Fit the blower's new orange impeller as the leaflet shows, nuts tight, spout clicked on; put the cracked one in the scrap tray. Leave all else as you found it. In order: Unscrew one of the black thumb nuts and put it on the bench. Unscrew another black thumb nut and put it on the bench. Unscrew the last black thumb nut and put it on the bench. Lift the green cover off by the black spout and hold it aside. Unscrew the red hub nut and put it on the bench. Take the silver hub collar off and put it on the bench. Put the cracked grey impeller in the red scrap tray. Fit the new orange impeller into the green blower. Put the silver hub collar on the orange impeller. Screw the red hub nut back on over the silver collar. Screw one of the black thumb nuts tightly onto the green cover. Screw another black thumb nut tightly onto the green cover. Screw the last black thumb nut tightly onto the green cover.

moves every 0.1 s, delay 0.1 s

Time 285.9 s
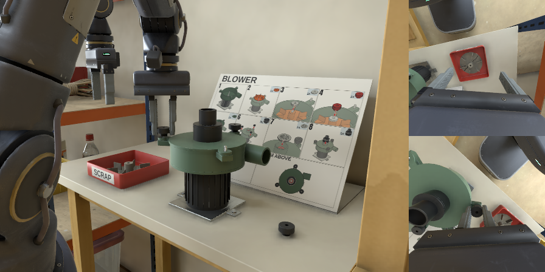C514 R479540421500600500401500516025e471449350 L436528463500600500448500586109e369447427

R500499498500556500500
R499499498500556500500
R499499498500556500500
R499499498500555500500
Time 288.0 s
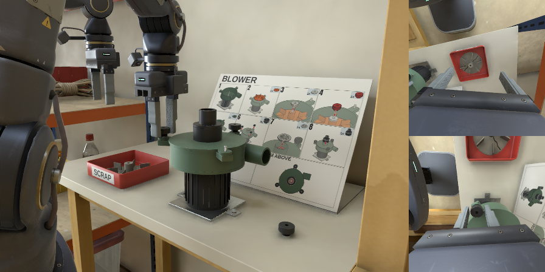C514 R479540421500600500542500591036e459447353 L436528462500600500448500586109e369447427

R500499499500445500500
R500499499500445500500
R499499499500444500500
R499499499500446500500
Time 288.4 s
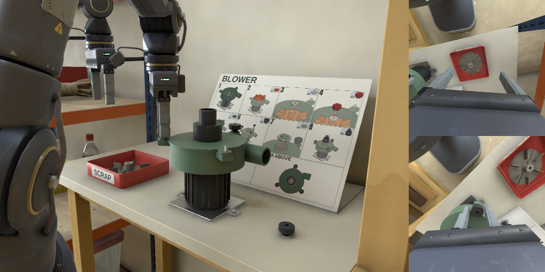C514 R479540421500600500460500592036e465448351 L436528462500600500448500586109e369447427

R500500499500445500500
R500500499500444500500
R500500499500445500500
R499499499500444500500
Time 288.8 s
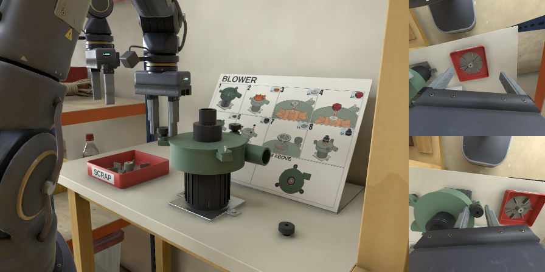C514 R479540421500600500405500531036e471449350 L436528462500600500448500586109e369447427

R499499499500445500500e508502500
R500499499500444500500
R500500499500444500500
R500500499500445500500
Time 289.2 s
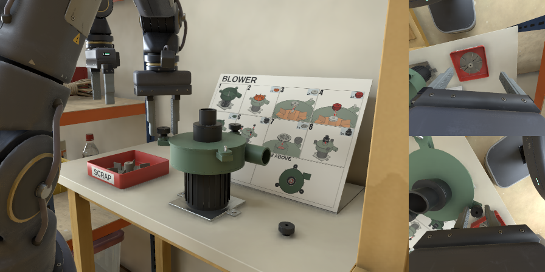C514 R479540421500600500413500450036e475450349 L436528462500600500448500586109e369447427

R499499499500444500500
R500499499500444499500
R500500499500444500500
R499500499500444500500
